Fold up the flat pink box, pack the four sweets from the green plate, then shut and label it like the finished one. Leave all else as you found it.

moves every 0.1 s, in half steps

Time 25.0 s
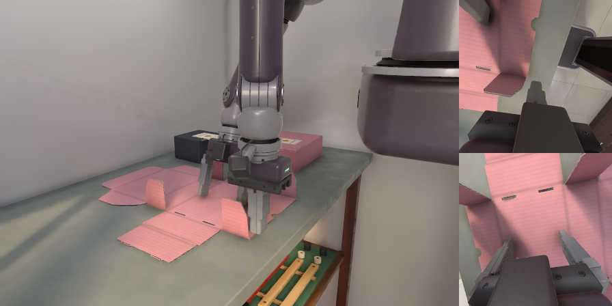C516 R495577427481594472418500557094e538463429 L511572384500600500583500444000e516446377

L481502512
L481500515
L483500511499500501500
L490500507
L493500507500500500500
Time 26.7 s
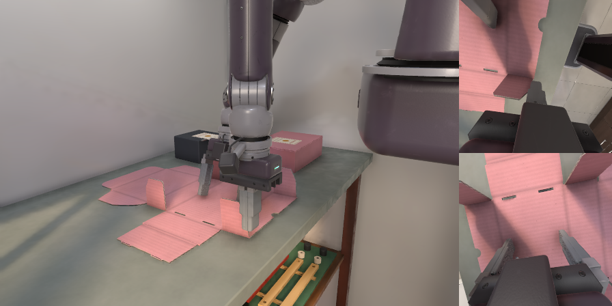C516 R495577427481594472418500557094e538463429 L508571386500600499582499443000e512445380

L485480514
L481478515e499482493
L477478519e500484486
L474476525e500480483
L470476529e498482486
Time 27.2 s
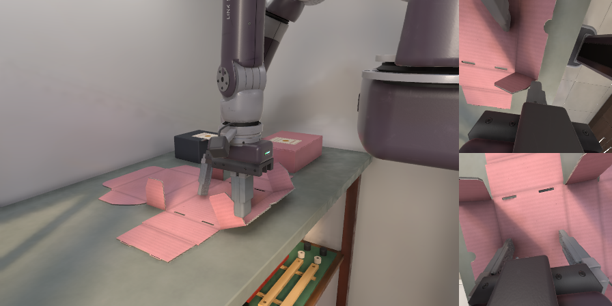C516 R495577427481594472418500557094e538464429 L504566388501600498582498443000e511441379

L467484529e493490490
L462490530
L461494531
L461504531
L464510532
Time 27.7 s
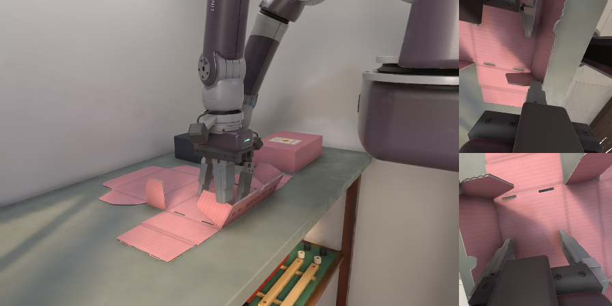C516 R495577427481594472418500557094e538464429 L495562394500600499582499443000e509439377

L467518529
L471524525
L483522514
hold
L500518500
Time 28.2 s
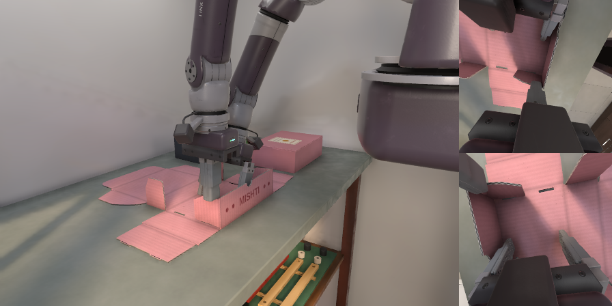C516 R495577427481594472418500557094e538464429 L490563398500600500582500443000e507442378

hold
R503518494499500501492
R504492496
R504460496500500500492
R504418496501500501492
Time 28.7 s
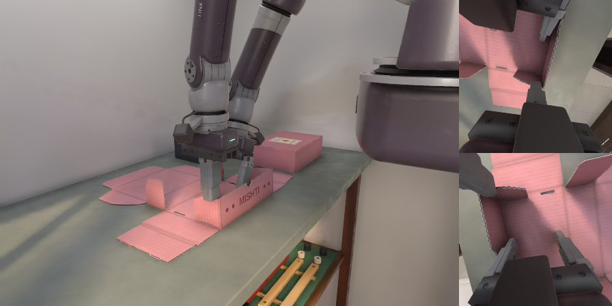C516 R495572426480594472418500557078e540460429 L490563398500600499582499443000e507442378

R512398489500498500492
R525408474500498500492
R537430457499500499492e530426471 Le498514504
R544470447499500499492
R542508449499500499492
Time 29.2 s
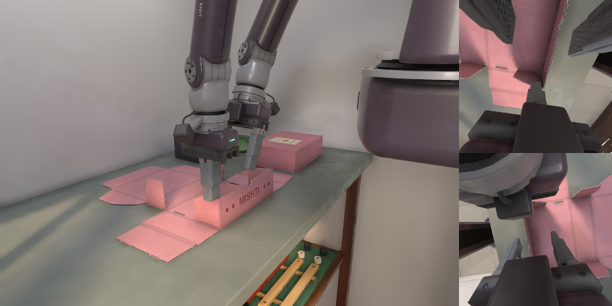C516 R504555417480594472418499557058e548441423 L490563398500600500582500443000e507442378

R532544464499498499492
R519562479499498499492
R509564492500500500492
R504554496500500500492
R501532499500500500492
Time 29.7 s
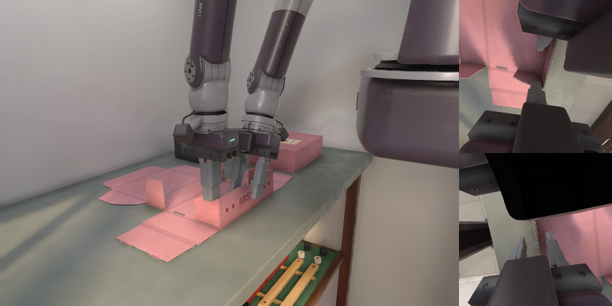C516 R508570413481594472418500557038e547451420 L490563398500600499582500443000e507442378

R500510500500500500492
hold
R499500501500500500492
R499500501
R499500501500500500492
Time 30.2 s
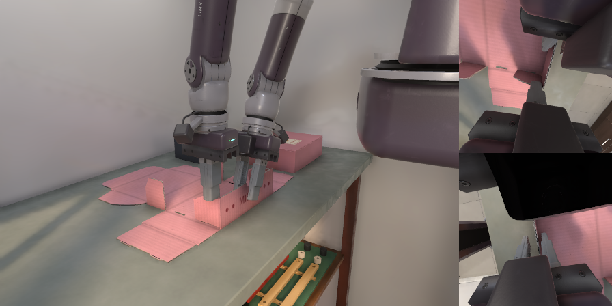C516 R508570413481594472418500557018e547453421 L490563398500600499582500443000e507442378

hold
R500500500500500500492
hold
R501500499500500500496
hold
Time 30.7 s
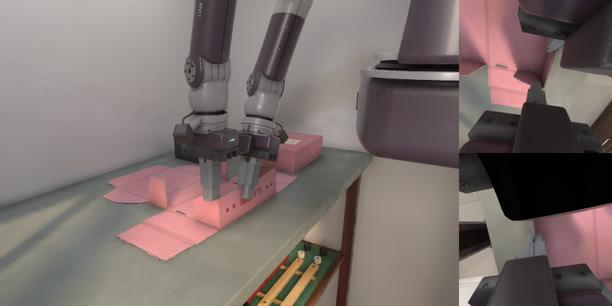C516 R507570413481594472418500557004e547453421 L490563398500600499582499443000e507442378

R501500499500500500497
hold
hold
hold
R501506499 L496494504
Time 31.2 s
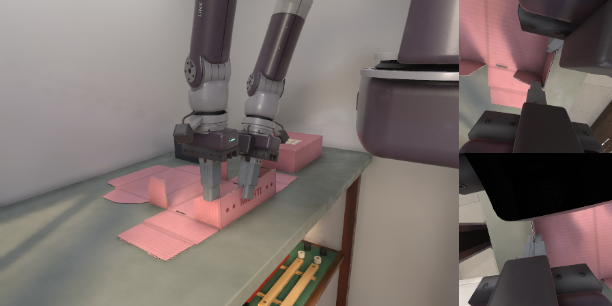C516 R507570413481594472419500558004e547453421 L490563398500600499582499443000e507442378

R501510499 L487472510500498500526
R501512499 L465462525
L448468538501500501540
L431480552501500501532
L419488560500500500526
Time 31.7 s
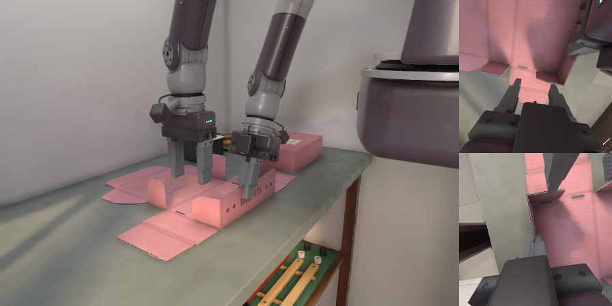C516 R507570413480594472419500558003e547453420 L478556407500600500583500444071e504441378

L413494563
L419500560
L434516552
L452532540
L475550523
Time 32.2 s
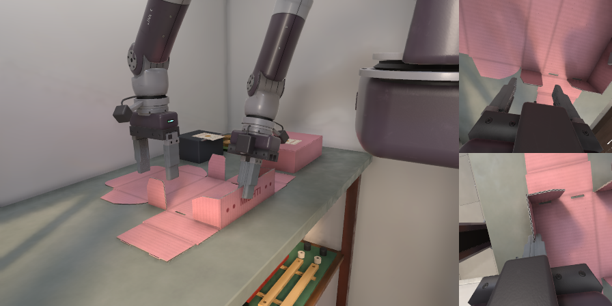C516 R507570413480594472419500558003e547453420 L460560420501600499583499444075e496456382

L491562511
L500562503
L503552500
L509532495
L514514492
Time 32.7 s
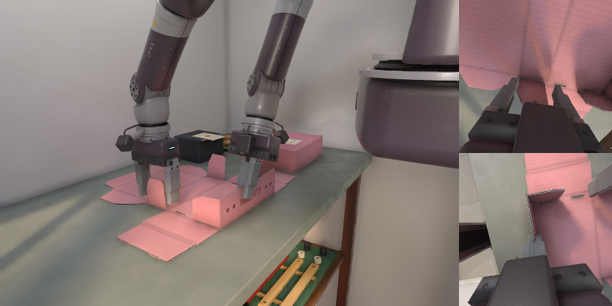C516 R507570413480594472419500558003e547453420 L460573420500600499583500444075e494468384

L513502490
L513500490
L510502490
hold
hold
hold
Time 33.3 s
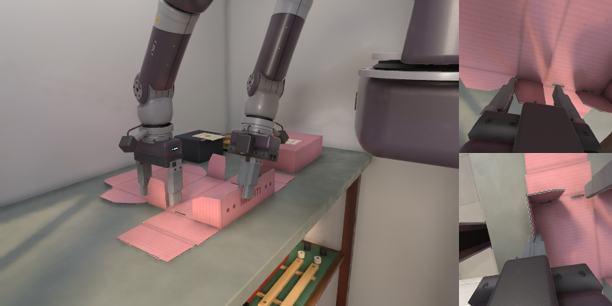C516 R507570413480594472418500558003e547453420 L461572419499600501583501444077e495465384

L507502490
L505502487
L509496486
L512488486
L517484483
